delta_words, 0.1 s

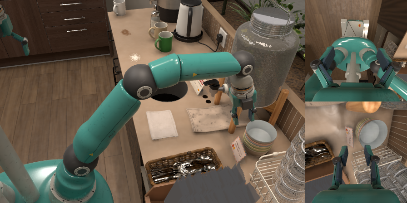R 303 654 623, 25 97 2, 96 -25 9, 40. L -479 492 761, 0 100 0, 97 0 22, 96. Camera 829, 0 68 73, 100 0 0

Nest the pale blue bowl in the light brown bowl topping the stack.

R left 33 up 31 near 3 tipaway 0 open 40 L right 0
